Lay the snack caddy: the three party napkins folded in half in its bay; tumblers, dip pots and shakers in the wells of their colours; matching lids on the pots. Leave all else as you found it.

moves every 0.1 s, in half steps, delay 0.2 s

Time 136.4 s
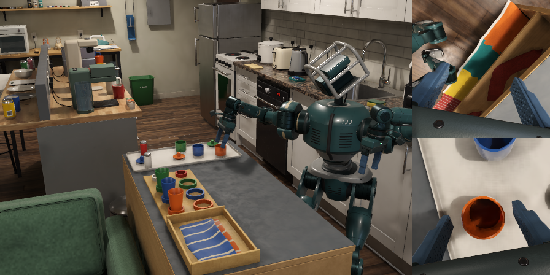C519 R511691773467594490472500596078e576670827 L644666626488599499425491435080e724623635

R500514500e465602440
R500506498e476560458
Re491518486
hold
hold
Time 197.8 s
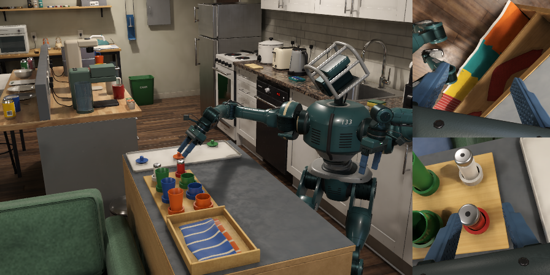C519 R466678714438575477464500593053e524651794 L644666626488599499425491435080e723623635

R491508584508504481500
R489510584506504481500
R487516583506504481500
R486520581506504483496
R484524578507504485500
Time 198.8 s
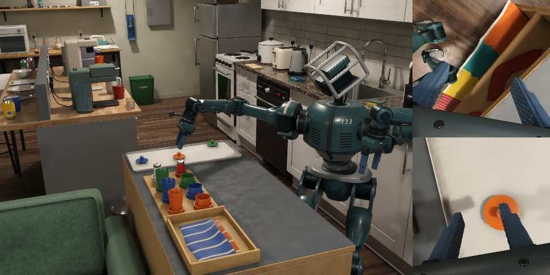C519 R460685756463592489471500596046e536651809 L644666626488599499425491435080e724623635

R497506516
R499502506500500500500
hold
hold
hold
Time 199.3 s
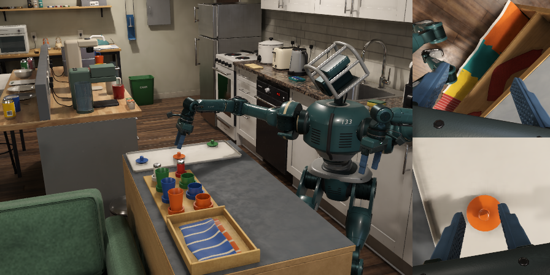C519 R459688763467594490472500596043e537651810 L644666626488599499425491435080e723623635

hold
R500502500
R500508500500500500497
R502514500
R502518500
R502524500
R502528500500500500497
R502524502
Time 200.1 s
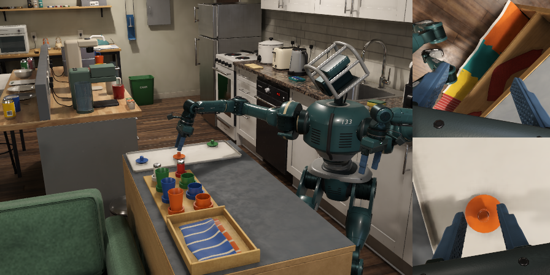C519 R459691763467594490472500596040e537651810 L644666626488599499425491435080e723623635

R502520502
R502516500
R500512500
hold
hold
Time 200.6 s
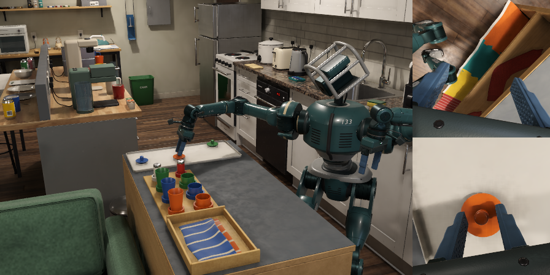C519 R460697763467594490472500596037e538651811 L644666626488599499425491435080e723623635

hold
R500500500500500500463
hold
hold
hold
hold
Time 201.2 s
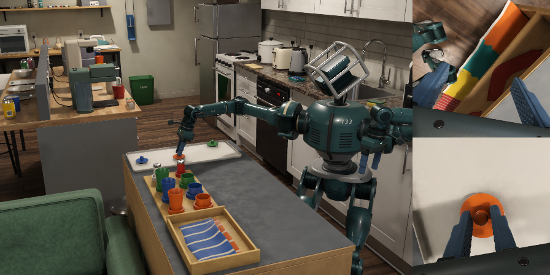C519 R460697763467594490472500596020e538651811 L644666626488599499425491435080e723623635

hold
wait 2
R502490498
R502478498
R502468498
R505460495e496504497
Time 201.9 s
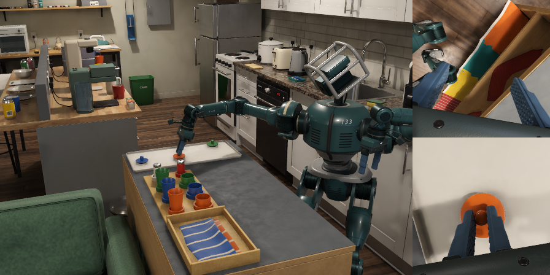C519 R460696763467594490472500596016e538651811 L644666626488599499425491435080e723623635

R509454486500498500500e493508494
R513454474500496500500e490502490
R520462461500496500500
R524472450500494500500
R526476442500492500500
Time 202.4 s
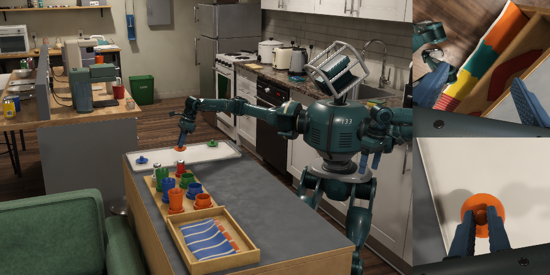C519 R462686760467594490470500596016e537651810 L644666626488599499425491435080e724623635

R526480440500492500500
R528480440500492500500
R528480440500494498500
R529482438500494498500
R527486436500492500500
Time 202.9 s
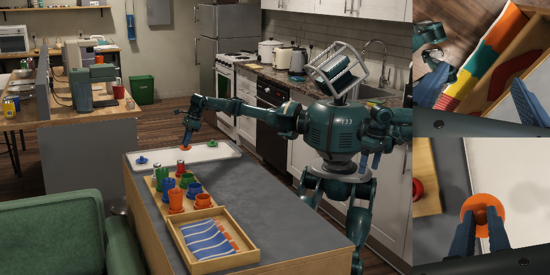C519 R470678743467594488464499593016e532651805 L644666626488599499425491435080e723623635

R523492435498490500500
R519496435498492500500
R517498434500492500500
R518500432500490500500
R518500432500490500500
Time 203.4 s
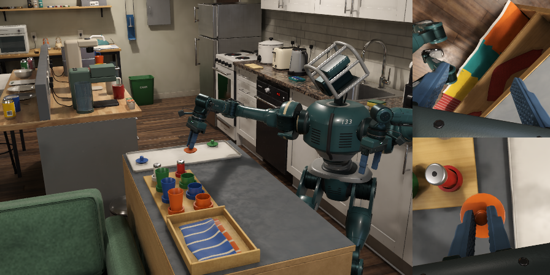C519 R476676725469594485457500590016e525651797 L644666626488599499425491435080e723623635

R517500434500492500500
R517502434500492500500
R518502432500490500500
R516502432500490502500
R516502432500492502500
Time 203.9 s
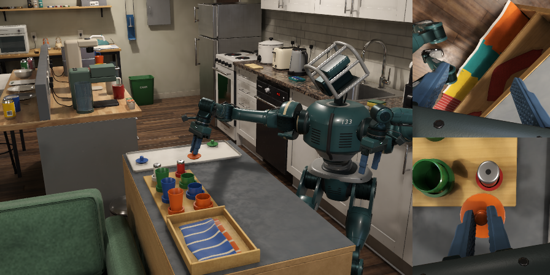C519 R481676707471594483449500586016e518652784 L644666626488599499425491435080e723623635

R517502434498492500500e486498446
R515500434500490500500e488496447
R512502433500490500500e489496443 Le500498502
R508504432500492500500
R501504433500492500500
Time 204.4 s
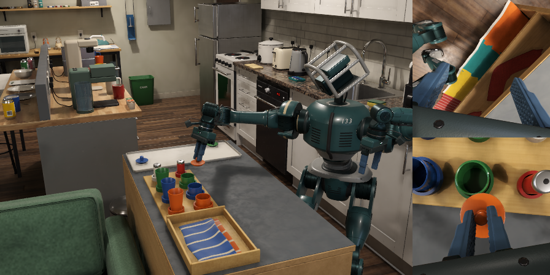C519 R485677688472594480442500581016e513652769 L644666626488599499425491435080e724622635

R495504432500492502500
R493506431498492502500
R493506431498492500500
R491506433500492500500
R491506433500492502500
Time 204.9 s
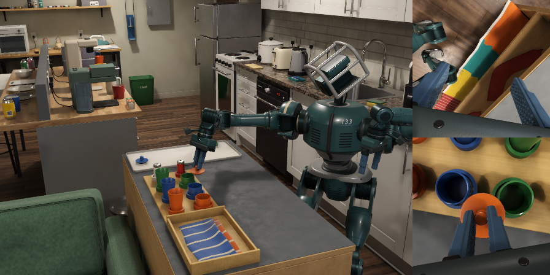C519 R484678671474594478436500577016e512652752 L644666626488599499425491435080e724622635

R491504435500492502500
R491504441500492502500
R494504448500494502500
R495504454498494502500
R496502460
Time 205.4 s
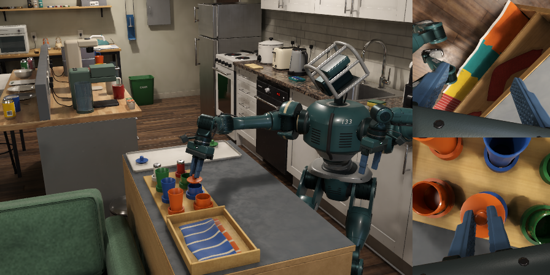C519 R482680652475594476430500571016e514651734 L644666626488599499425491435080e724622635

R496502469500496500500
R497502477
R497502483
hold
hold
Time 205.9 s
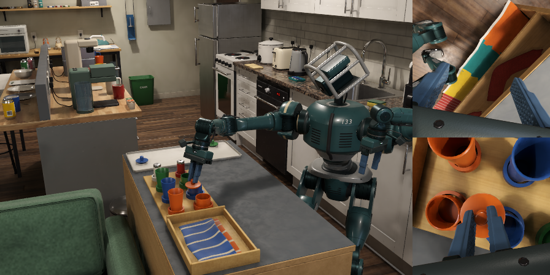C519 R480681643476594475428500569016e517650724 L644666626488599499425491435080e724622635

R500498500
hold
hold
R503500496
R506500493
R508502489
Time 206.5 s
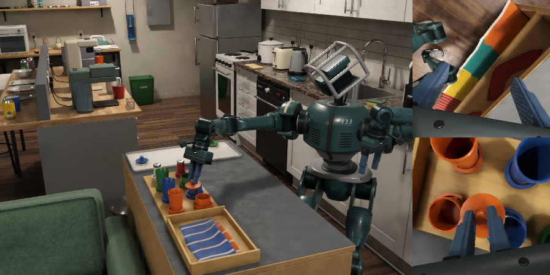C519 R480681642476594475428500569016e518650723 L644666626488599499425491435080e724622635

R511502486
R514502480
R517502477
R519502475
R519502477
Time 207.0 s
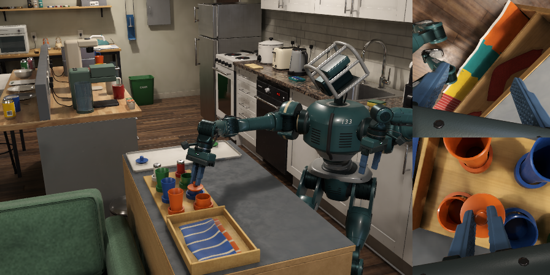C519 R483682638476594475428500569016e519650720 L644666626488599499425491435080e724622635

R517502479
R514502480
R514504482
R513506486
R508508489
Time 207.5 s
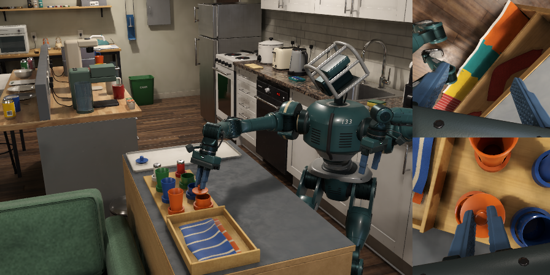C519 R488682632476594475428500569016e522650715 L644666626488599499425491435080e724622635

R507508493
R505508495
R503506496
hold
hold
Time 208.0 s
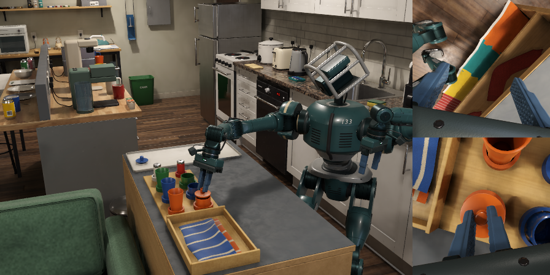C519 R490684629476594475428500569016e523651713 L644666626488599499425491435080e724622635

hold
R500500500
R500502500
R500506500
R500506500
R500506500
R502506500
R502508500
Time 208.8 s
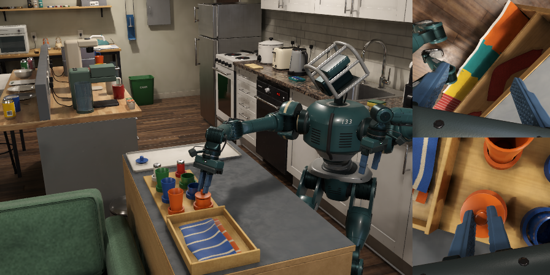C519 R490686629476594475428500569016e523651713 L644666626488599499425491435080e724622635

R500506500
R500504500
R500506500
hold
hold
R498508500
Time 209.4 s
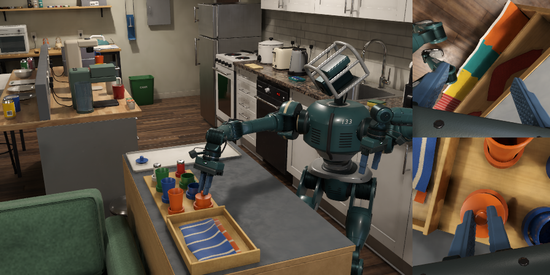C519 R490687629476594475428500569016e522652713 L644666626488599499425490435080e724622635

R500510500
R500512500
R500514500
R500516500
R498518500
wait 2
R500514500
R500508500
R500504502
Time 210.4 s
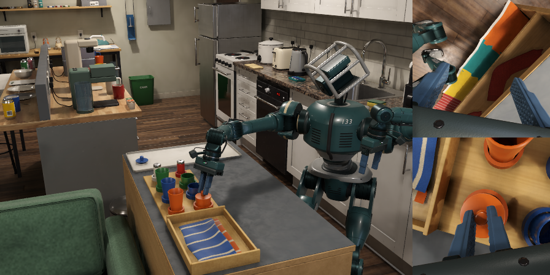C519 R490687629476594474428500569016e522652713 L644666626488599499425490435080e724622635

R500500502
R500494502
R500490500
hold
hold
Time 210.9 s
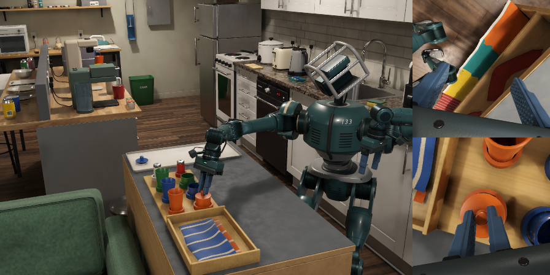C519 R490686630476594475428500569016e522652713 L644666626488599499425491435080e724622635

hold
R500496500
R500494500
R500494500
R500496500
hold
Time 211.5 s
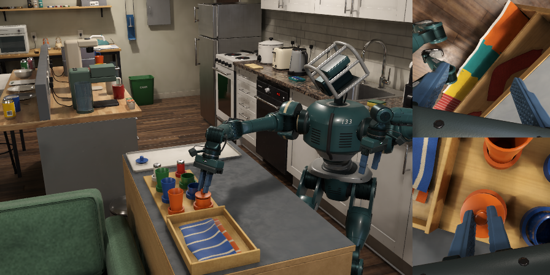C519 R490685630476594475428500569016e523651713 L644666626488599499425491435080e724622635

R500502500
R500506500
R500508500
R500508500
R500508500
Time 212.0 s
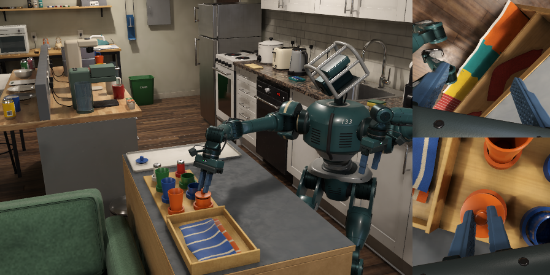C519 R490685629476594475428500569016e523651713 L644666626488599499425491435080e724622635

R500508500
R500508500
R500508500
R500512500
R498516500
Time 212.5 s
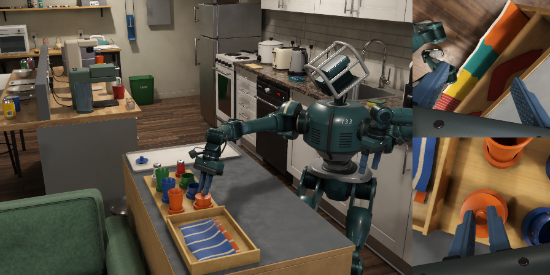C519 R490687629476594475428500569016e522652713 L644666626488599499425491435080e724622635

R498520500
R498524500
R498528500
R498532500
R498534500
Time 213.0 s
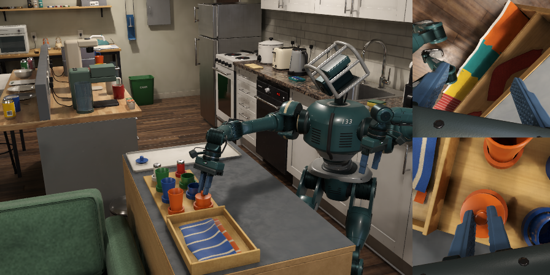C519 R490687629476593474428500569016e522652714 L644666626488599499425490435080e724622635

R498536500
R498538500
hold
hold
hold
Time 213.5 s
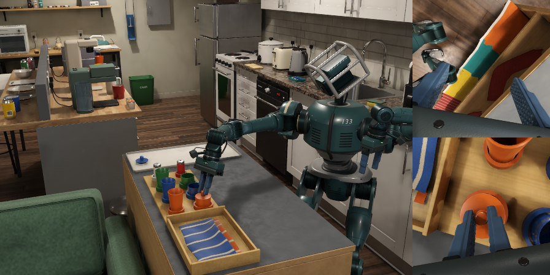C519 R490687629475593473428500569016e522653714 L644666627488599499425490435080e724622635

R498530500
R500524500
R500518500
R500510500
R500504500
R500500500
R500496500
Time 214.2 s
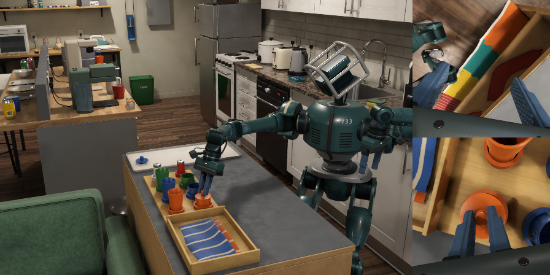C519 R490687629476593474428500569016e522653714 L644666626488599499425490435080e724622635

R500494500
R500494500
R500496500
hold
R500498500
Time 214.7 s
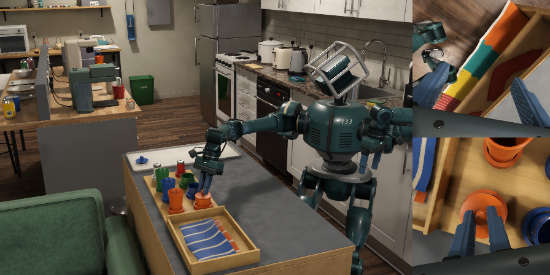C519 R490686629476594475428500569016e523652713 L644666626488599499425491435080e724622635

hold
hold
R500502500
R500506500
R500508500
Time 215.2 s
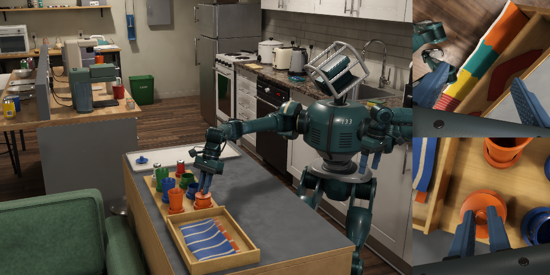C519 R490686629476594475428500569016e523652713 L644666626488599499425491435080e724622635

R500506500
R500504502
R500504502
hold
hold
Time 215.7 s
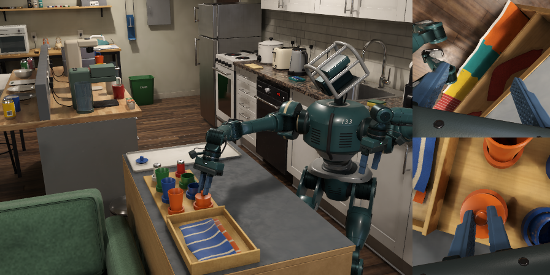C519 R490687630476594475428500569016e522652713 L644666626488599499425491435080e724622635

R500502500502500500520
R498500500
hold
R500498500
hold
hold
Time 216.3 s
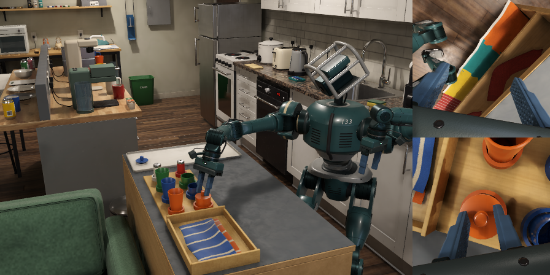C519 R490687629476594475428500569036e522652713 L644666626488599499425491435080e724622635

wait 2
R502488502
R505474505
R504460509
R503454517500500500503
R495456534498504500500
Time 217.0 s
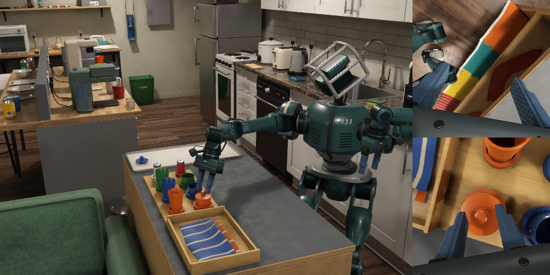C519 R490684630476594475428500569036e522651713 L644666626488599499425491435080e724622635

R485464552498508500500
R474476568498510502500
R470488578497510504500
R467496583500510502500
R465496585500512502500
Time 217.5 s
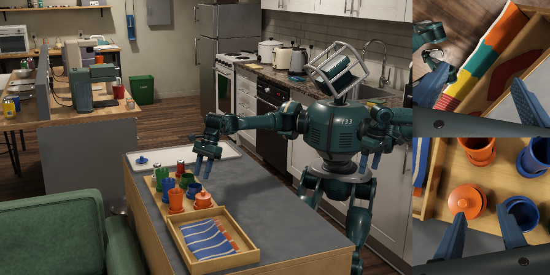C519 R488674641474593475431500572039e518648723 L644666626488599499425491435080e724622635

R465496583498512502500
R467496583498512502500
R466496585498512502500
R465494585499512504503
R465494585499512504500
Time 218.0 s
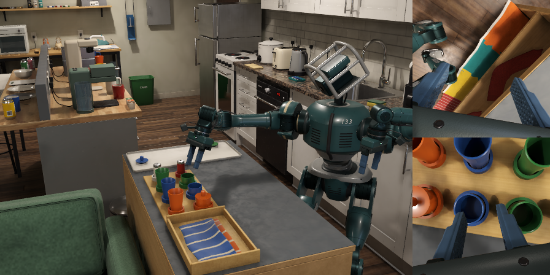C519 R480673662469592476438500579039e512650744 L644666626488599499425491435080e724622635

R465496583498510502500
R465496583498510502500
R463496582497512504500
R457498581497514504500
R452502578499516504500
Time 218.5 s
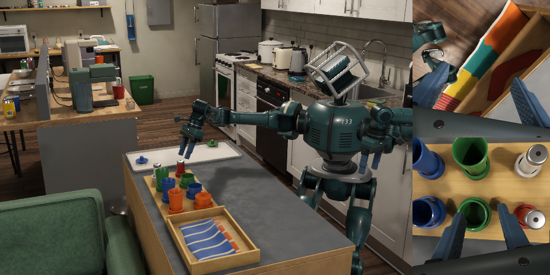C519 R469671688463590478448500586042e512651764 L644666626488599499425491435080e724622635

R446506575499516506500
R445508572499516506500
R443508572499516506500
R441508572498518508500
R443508572498518508500
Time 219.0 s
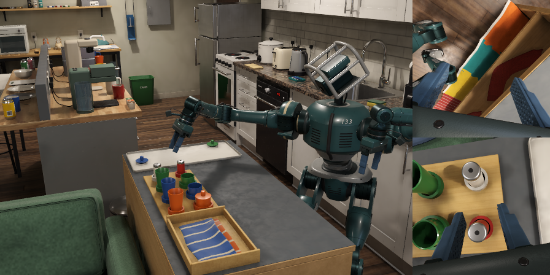C519 R456672709456588482461499592042e516652778 L644666626488599499425491435080e724622635

R443508572497516505500
R443508572497516505500
R443508572498516508503
R441514568498516508500
R440520563499516506500
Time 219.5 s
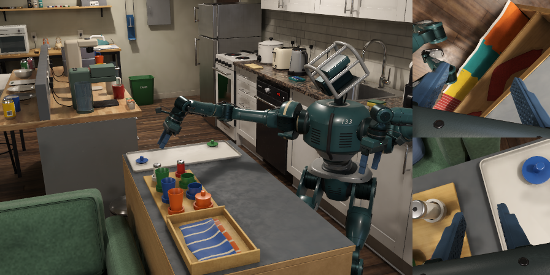C519 R440674729449585488476500597042e519652785 L644666626488599499425491435080e724622635

R439532557501516504500
R441540549501516504500
R447540538499512504500
R457534532499510504500
R467524522501508504500
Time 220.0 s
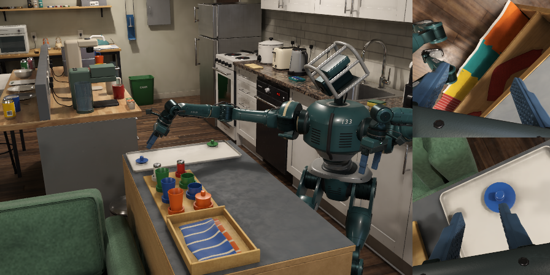C519 R424681746443582495491500600045e518652784 L644666626488599499425490435080e724622635

R476516516
R488508508500502502500
hold
R500500500
hold
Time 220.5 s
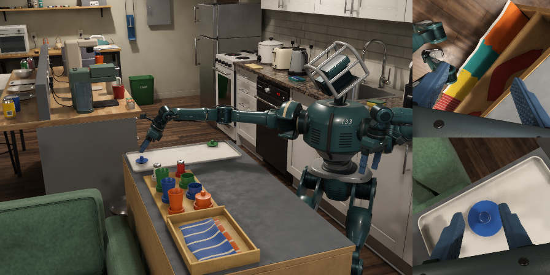C519 R415687752441581499497500600045e516653780 L644666626488599499425491435080e724622635

R500502500500500500497
R500504498500500500497
R498508500
R498514500
R498520500500500500497
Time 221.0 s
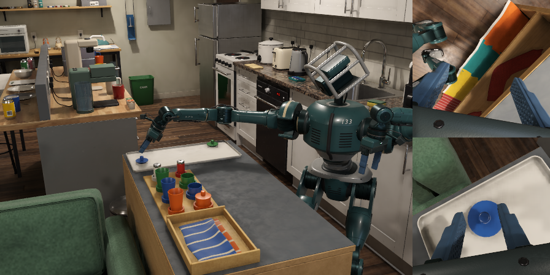C519 R415687752441581499497500600042e516653780 L644666626488599499425491435080e724622635

R498524502
R496526501
R498526502
R498522500500500500497
R498514500
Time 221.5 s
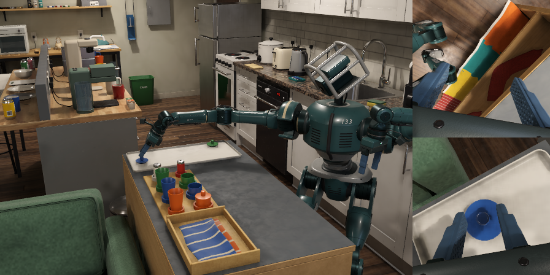C519 R415693752441581499497500600039e516654780 L644666626488599499425491435080e724622635

R498510500
hold
hold
hold
R500500500500500500492
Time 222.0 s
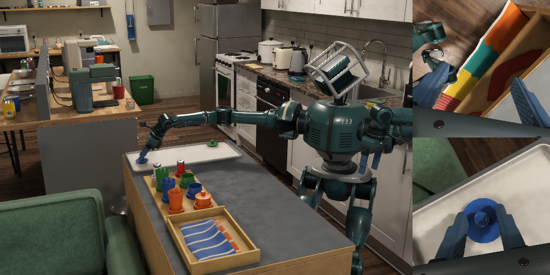C519 R414696752441581499497500600036e516655779 L644666626488599499425491435080e724622635

hold
R500500500500500500492
R500500500500500500492
R500500500500500500492
R500500500500500500492
hold
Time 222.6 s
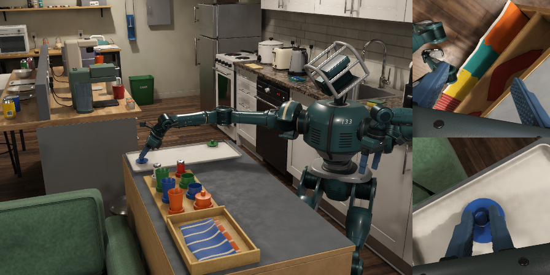C519 R414696752441581499497500600020e516655779 L644666626488599499425491435080e724622635

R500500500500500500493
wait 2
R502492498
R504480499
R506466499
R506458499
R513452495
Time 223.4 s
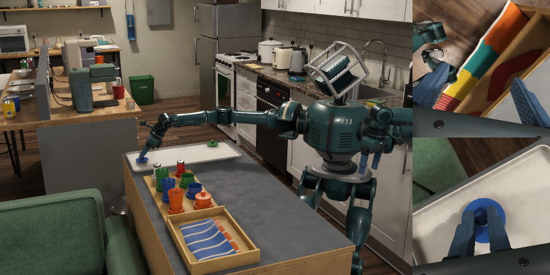C519 R415694752441581499497500600016e516655780 L644666626488599499425491435080e724622635

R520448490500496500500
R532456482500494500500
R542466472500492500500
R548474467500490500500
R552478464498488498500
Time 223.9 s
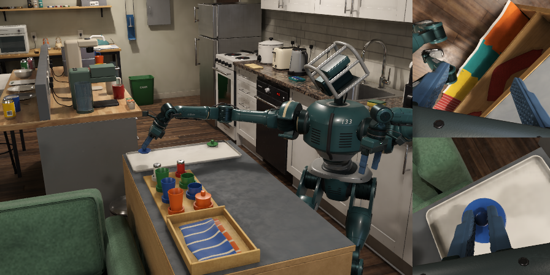C519 R418683750441580498496500600017e518653783 L644666626488599499425491435080e724622635

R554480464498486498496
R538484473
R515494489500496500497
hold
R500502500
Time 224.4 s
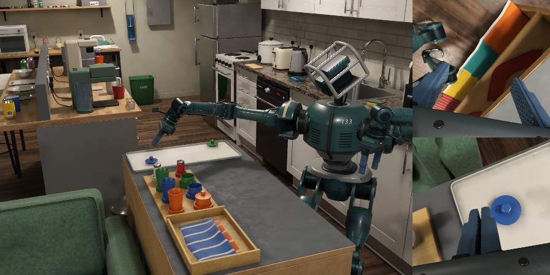C519 R433676741441580492485500599003e521651790 L644666626488599499425491435080e724622635

hold
hold
R497504504500502498510
R494510507501502494512
R492514511500504490500
R491518514500506488513
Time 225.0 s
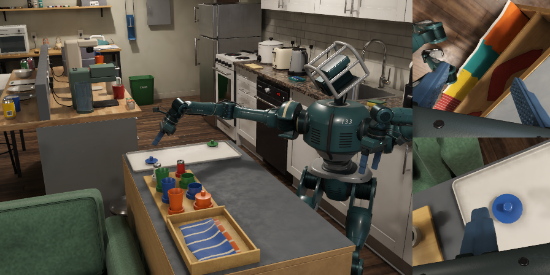C519 R433676740442581491485500599001e521651790 L644666626488599499425491435080e724622635

R488522518501508484500
R488528520502508482514
R485530522502508480500
R487528524502508480510
R490530518503508484500
